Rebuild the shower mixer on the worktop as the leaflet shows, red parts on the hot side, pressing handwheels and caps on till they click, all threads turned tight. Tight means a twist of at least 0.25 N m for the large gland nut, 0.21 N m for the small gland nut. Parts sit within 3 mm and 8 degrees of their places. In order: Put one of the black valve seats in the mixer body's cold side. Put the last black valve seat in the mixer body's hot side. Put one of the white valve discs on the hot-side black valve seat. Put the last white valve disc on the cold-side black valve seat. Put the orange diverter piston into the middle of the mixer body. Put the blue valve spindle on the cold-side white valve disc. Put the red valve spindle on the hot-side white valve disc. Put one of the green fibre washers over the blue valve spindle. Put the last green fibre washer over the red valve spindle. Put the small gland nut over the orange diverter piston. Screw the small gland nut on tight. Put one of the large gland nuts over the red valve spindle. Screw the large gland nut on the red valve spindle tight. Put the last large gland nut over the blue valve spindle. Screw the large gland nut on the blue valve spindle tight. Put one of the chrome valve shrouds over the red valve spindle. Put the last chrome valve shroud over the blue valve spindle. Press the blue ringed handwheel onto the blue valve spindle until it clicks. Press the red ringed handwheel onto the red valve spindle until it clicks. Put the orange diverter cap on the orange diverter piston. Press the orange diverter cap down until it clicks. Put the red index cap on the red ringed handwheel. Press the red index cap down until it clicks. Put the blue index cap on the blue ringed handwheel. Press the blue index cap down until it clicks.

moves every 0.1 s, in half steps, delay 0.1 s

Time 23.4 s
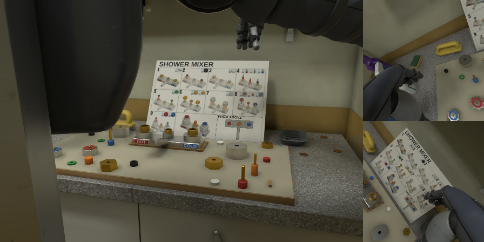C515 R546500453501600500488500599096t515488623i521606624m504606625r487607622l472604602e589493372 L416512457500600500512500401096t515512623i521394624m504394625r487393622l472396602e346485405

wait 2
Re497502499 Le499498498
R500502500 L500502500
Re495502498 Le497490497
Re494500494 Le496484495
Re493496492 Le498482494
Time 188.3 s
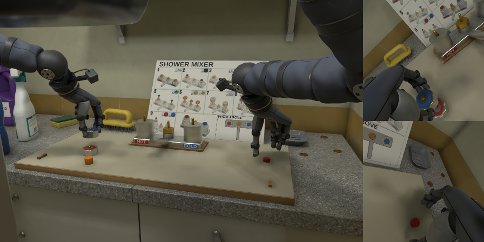C515 R560567440500600501581499558071t515504624i523589626m507590625r490540566l479539559e569507351 L440558460500600500463500407033t515478624i525430625m507429625r490459557l478459552e355482416

L605478517500514500500e577514546
R500502500 L607476516502514499500e581510544
R500500500500502500500 L607476516502516499500t505465488r500498499e581506540
R500500500 L607476516500516500500e586502536
R501498502500500500500 L606476519500514500500e591498532
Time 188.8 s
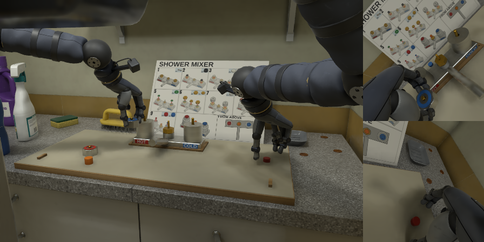C515 R560569440500600501583500556071t515504624i523589626m507590625r490540566l479539559e569508351 L469552465500600500450500413033t516478624i525430625m507429625r490458556l478458551e376485429

L605478517500514500500e592494528
L605476517501516497500e590492522
R499500498 L604476515501516497500e592490517
L598480515500516500500e588488510
L587484515500514500500e582488506
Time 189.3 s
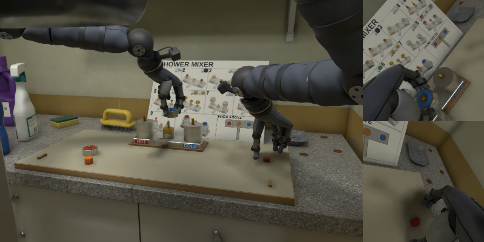C515 R560569440500600501583500556071t515504624i523589626m507590625r490540566l479539559e569508351 L498546470500600500438500421033t516478624i525430625m507429625r490457556l478458551e401483436

L569494510502514499500e563492500
L547506507502514499500
L523510505499510498500
L506508500499506498500
L499504498
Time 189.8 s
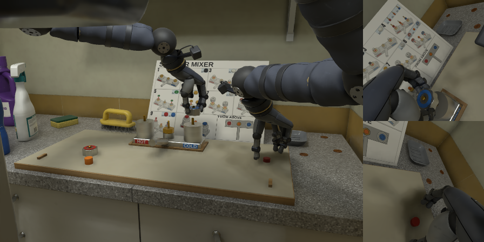C515 R560569440500600501583500556071t515504624i523589626m507590625r490540566l479539559e569508351 L512547472500600500429500429033t516478624i525430625m507429625r490457556l478458551e417481436

hold
hold
R500498500t500504500i500496500m500496500 L497502499
Rt500512500i500489500m500488500 L495504498
Ri500489500m500488500 L495510498
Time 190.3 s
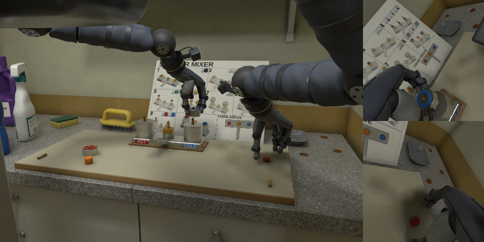C515 R560569440500600501583500556066t515506624i523587626m507587625r490540566l479539559e569508351 L511547472500600500429500430033t516478624i525430625m507429625r490457556l478458551e417482436

R500498500t500511500i500489500m500488500 L497514499
R500498500t500510500m500495500 L500518500
Rt500508500i500495500m500495500 L500520500
Rt500503500i500495500m500496500 L499524498
Rt501501499i500498499m500498499 L500516500
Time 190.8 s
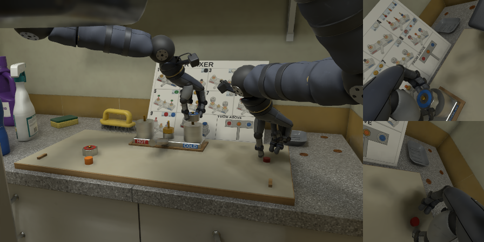C515 R560568440500600501583500556035t515522625i523573626m507573625r490540566l479539559e569508351 L511552472500600500429500430033t516478624i525430625m507429625r490457556l478458551e417484435

Rt501512497i500493498m499493498r500500498l500500499 L499518498
Rt500505499i500497499m500497499r499500500l500499500 L499524498
Rt501511498i500494500m500495499r500500498l500500498 L497532497
Rt500494501i500503501m500503501r500500501l500500501 L497540499
hold
